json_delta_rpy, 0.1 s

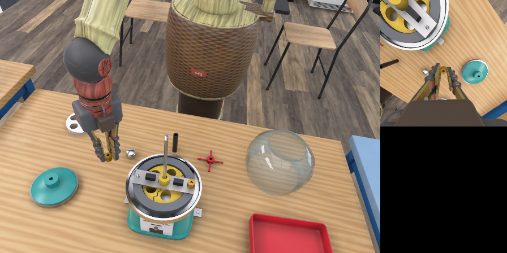R 680 -132 850, 0 0 -100, 78 -62 0, 16. Base. Camera 1051 134 1422, -68 -11 -73, -26 96 9

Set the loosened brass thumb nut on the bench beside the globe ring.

{"arm": {"position": {"x": -2.2, "y": -4.7, "z": -10.7}, "rotation": {"roll": 0.1, "pitch": 0.1, "yaw": -9.2}, "grip": 0.05}}
